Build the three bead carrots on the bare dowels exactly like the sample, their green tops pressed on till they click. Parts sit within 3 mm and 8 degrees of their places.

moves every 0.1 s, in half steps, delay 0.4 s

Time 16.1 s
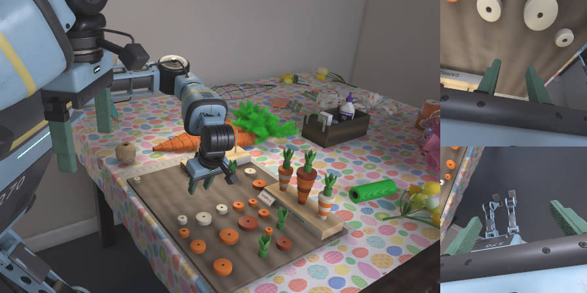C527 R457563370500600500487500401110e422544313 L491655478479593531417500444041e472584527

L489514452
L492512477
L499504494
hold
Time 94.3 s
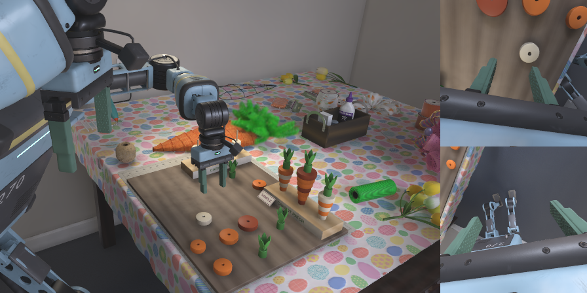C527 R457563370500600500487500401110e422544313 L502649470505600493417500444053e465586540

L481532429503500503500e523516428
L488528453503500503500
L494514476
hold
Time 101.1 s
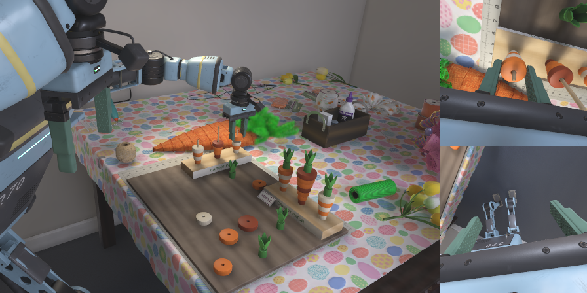C527 R457563370500600500487500401110e422545313 L524649559500600500417500444038e446587561

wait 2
L507494486
L514488467500500500510
L523494444e523488479
L531504422
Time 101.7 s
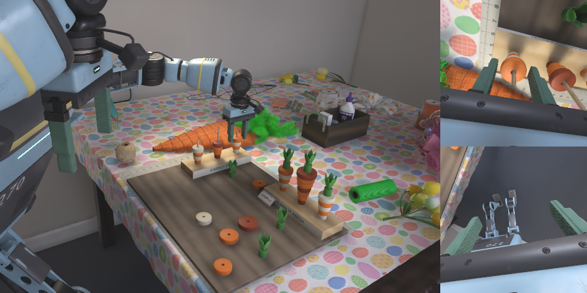C527 R457563370500600500487500401110e422545313 L524650559500600500417500444049e446588561

L535512412
L535520412
L536522414
L534526415
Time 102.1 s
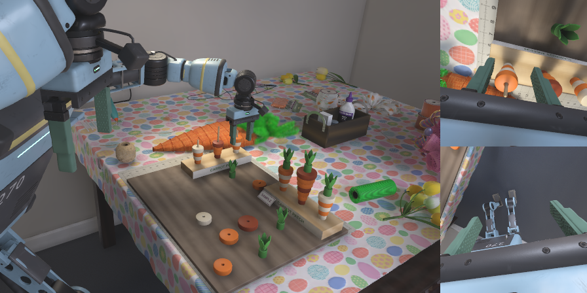C527 R457563371500600500487500401110e422544313 L528648548500600500417500444059e452586556

L533528417
L531530422
L524530441e530510454
L516526462
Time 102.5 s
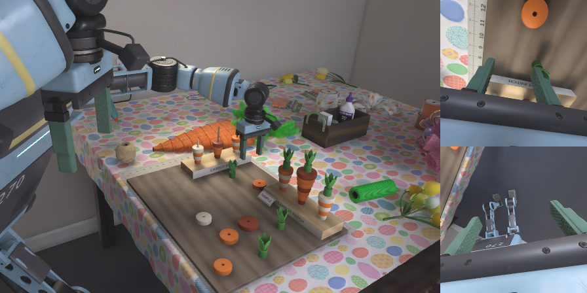C527 R457563370500600500487500401110e422544313 L536653529500600500417500444059e461589546

L507514481
hold
hold
hold
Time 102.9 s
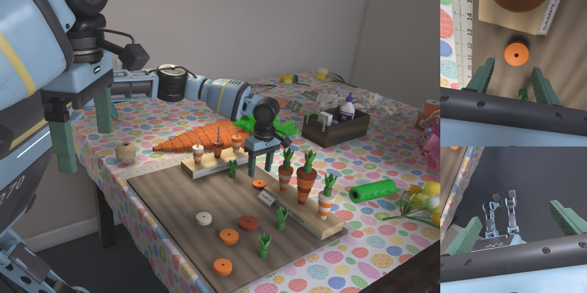C527 R457563370499600500487500401110e422544313 L541660516500600500417500444059e468592536

L500518500
L500534500
L500538500
L500530500
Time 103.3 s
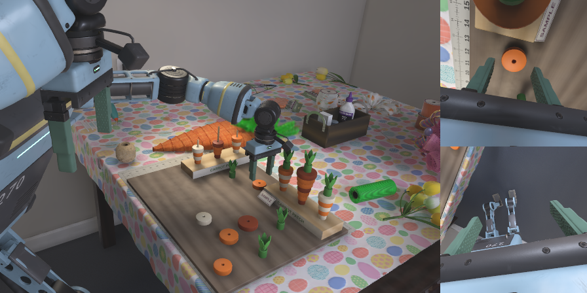C527 R457563370500600500487500401110e422544313 L541660515500600500417500444059e468592535

L500520500
L500512500
hold
hold
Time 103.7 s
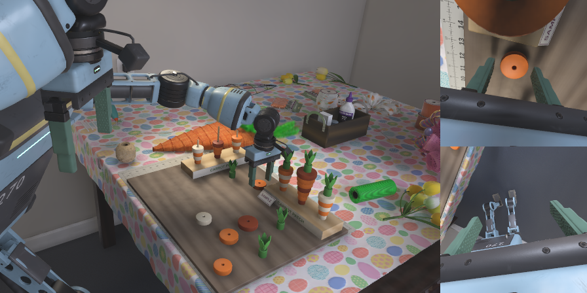C527 R457563370500600500487500401110e422544313 L541668515500600500417500444059e468596534

L500500500500500500476
hold
hold
hold
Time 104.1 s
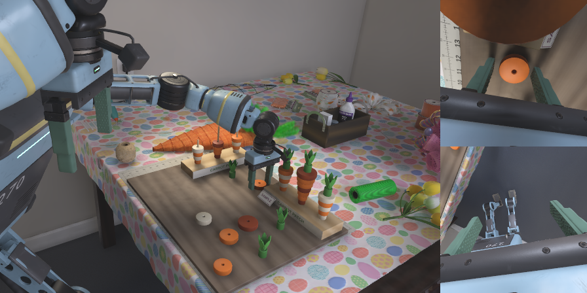C527 R457563370500600500487500401110e422544313 L541669515500600500417500444059e468597534

L498496501
L492482501
L485466505
L465448509
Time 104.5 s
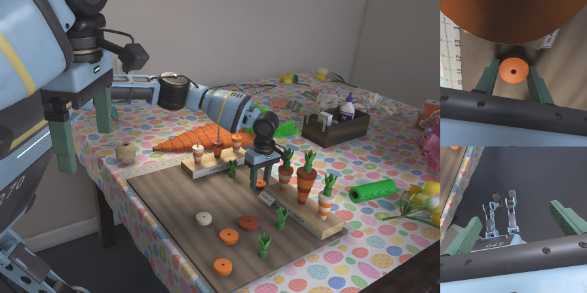C527 R457563370500600500487500401110e422544313 L541669515500600500417500444044e468597534

L445436514e462460566
L431434518e452458570
L425438518
L421444520
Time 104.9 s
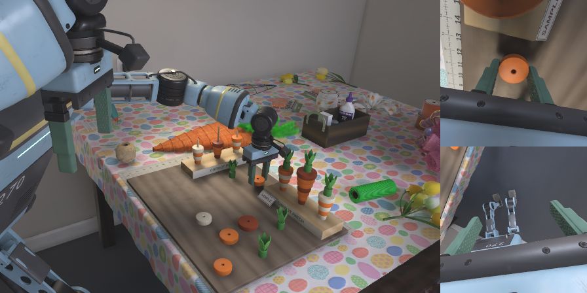C527 R457563370499600500487500401110e422544313 L537662516500600500417500444044e465593540

L420446523
L418450524
L417454526
L416460529
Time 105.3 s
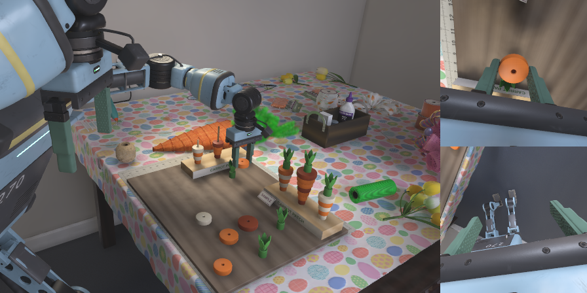C527 R457563370499600500487500401110e422544313 L521649520501600500417501444044e452585556

L420468532499502503500
L437486531
L457500526
L478504514
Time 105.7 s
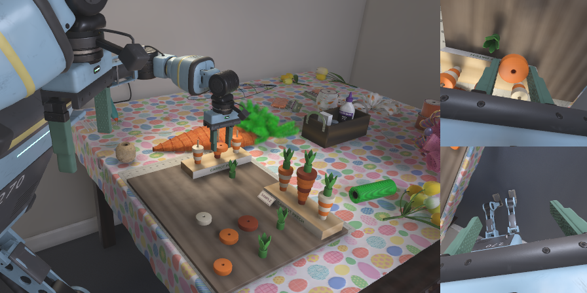C527 R457563370499600500487500401110e422544313 L504638526501600500417501444044e437584567

hold
hold
L491502515
L480504529
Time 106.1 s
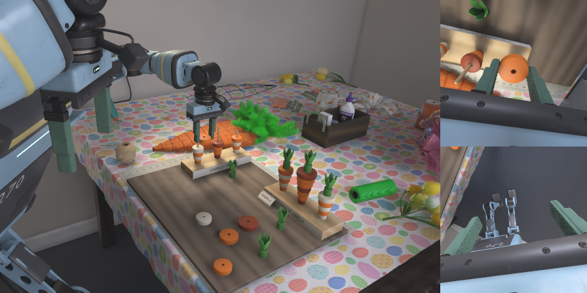C527 R457563370500600500487500401110e422544313 L494637531500600500417500444044e427584572

L478504530
L484506523
L492510512
L497512503
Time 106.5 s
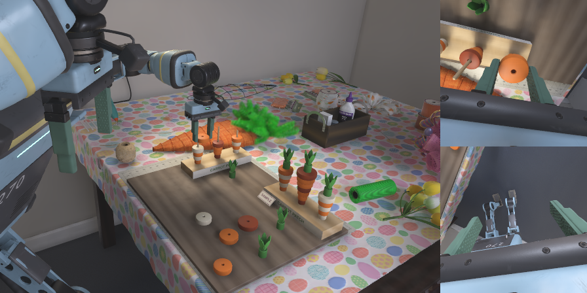C527 R457563370500600500487500401110e422544313 L491637534500600500417499444044e424585573

L498516501502498499500
L500522500
L500524500500500500500
L500524500
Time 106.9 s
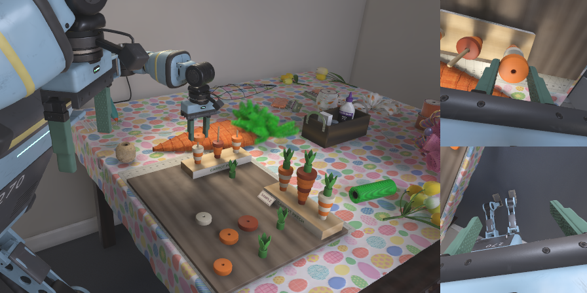C527 R457563370500600500487500401110e422544313 L489639537499600500417499444044e421585574

L501518502
L500510500500500500511
L500504500
hold
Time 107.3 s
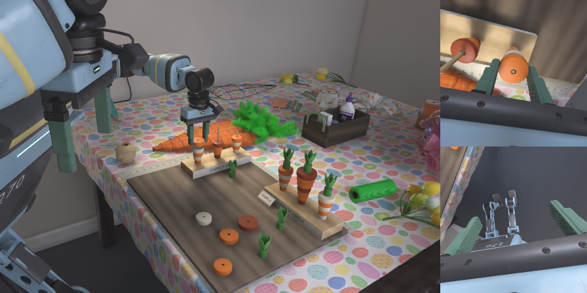C527 R457563370500600500487500401110e422544313 L489644537500600500417500444044e421586574

hold
hold
hold
L511496480
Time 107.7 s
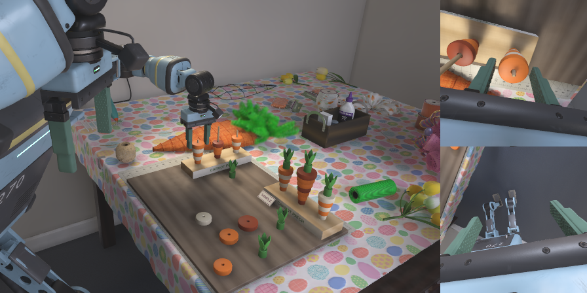C527 R457563370500600500487500401110e422544313 L489646537500600500417500444055e421586574

L523492454500500500504
Re500502500 L530492425e559488475
L532496406
L530498396
L525504394
L523506395
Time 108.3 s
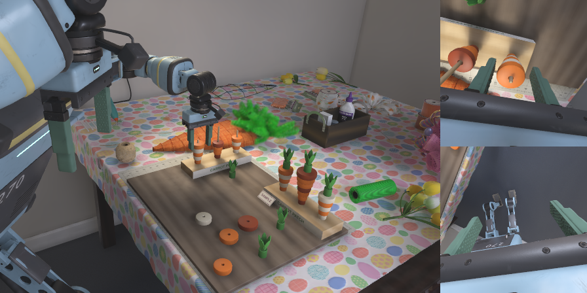C527 R457563371500600500487500401110e422544313 L492645531500600500417500444059e429585571

L522508393e574496440
L520510394e570490436
L518512393
L516514394
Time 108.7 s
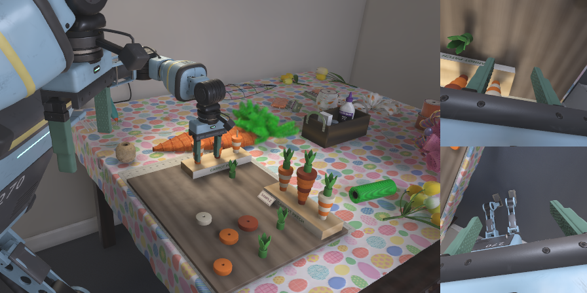C527 R457563370500600500487500401110e422544313 L498645508500600500417500444059e446584561

L514516395
L516512394
L514516395e550504412
L513518393e543504410
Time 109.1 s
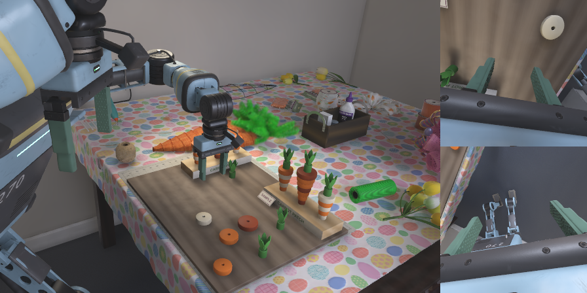C527 R457563370500600500487500401110e422544312 L503647484500600500417500444059e461584546

L513516393e537510407
L511518394e531514403
L512522396e524516402
L511524398e517516402
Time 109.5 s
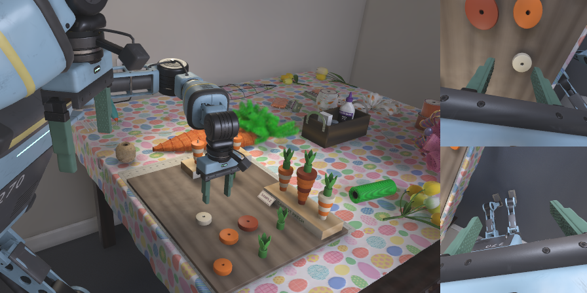C527 R457563370499600500487500401110e422544313 L506651461500600500417500444059e472586527

L509524404
L507524424
L505522447
L504514474
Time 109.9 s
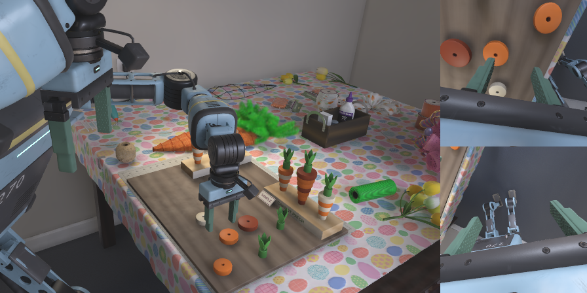C527 R457563370500600500487500401110e422544313 L509655438500600500417500444059e477589505

L501504493
L500500500
hold
L500502500
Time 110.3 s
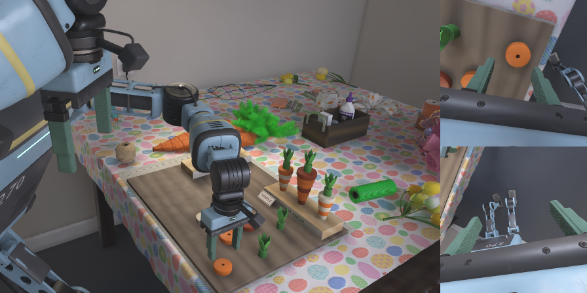C527 R457563370500600500487500401110e422544313 L510660423500600500417500444059e478593492

L500518500
L499534498
L499538498
L499530498
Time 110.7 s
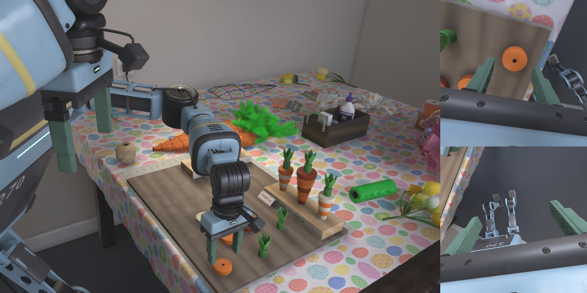C527 R457563370500600500487500401110e422544313 L510660422500600500417500444059e478593492

L499520498
L500510500
L500506500
L500502500
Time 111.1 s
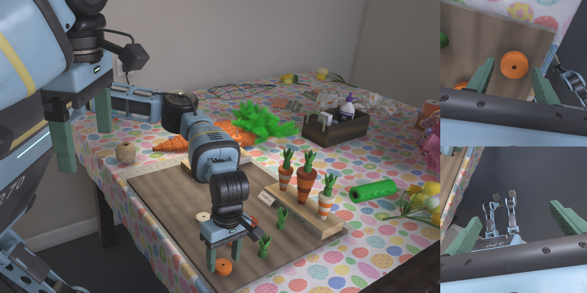C527 R457563370500600500487500401110e422544313 L510668422500600500417500444059e477597491

hold
L500500500501500502476
L500500500
L500500500500500500500
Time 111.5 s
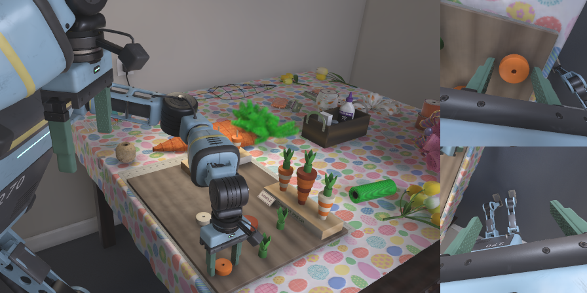C527 R457563370500600500487500401110e422544313 L510669422500600500417500444059e477598491

hold
L499498503
L500484515e503482516
L501470532
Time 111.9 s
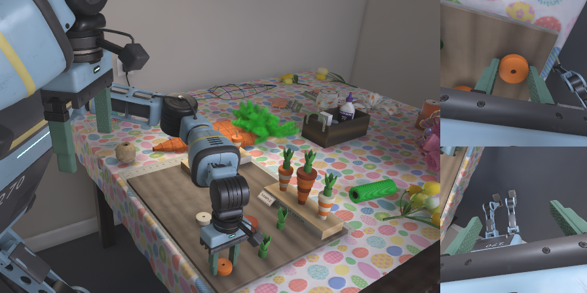C527 R457563370500600500487500401110e422544313 L510669422499600500417500444044e477598490

L503460560
L502456582
L503456595
L503460599e488472589
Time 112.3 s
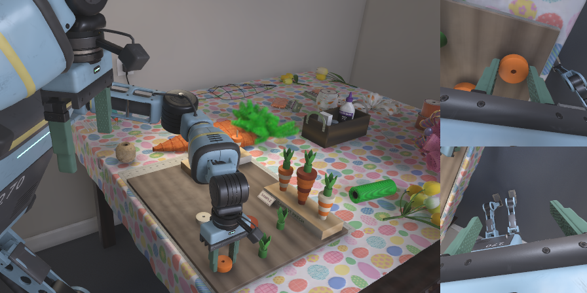C527 R457563370500600500487500401110e422544313 L510666425500600500417500444044e478595494

L503462599e480470588
L503464599e476476583
L503466599e471482581
L504470601e466484579
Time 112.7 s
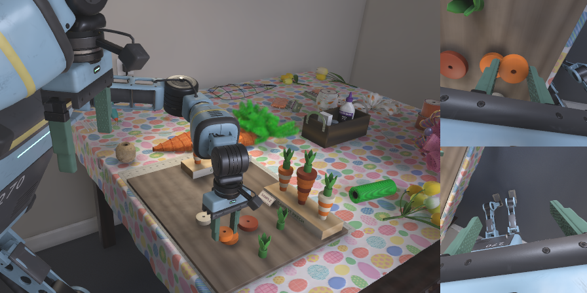C527 R457563370500600500487500401110e422544313 L511657445500600500417500444044e476589514

L504468601e463484574
L502468602e457486574
L502468602e456490568
L502470602e455492562
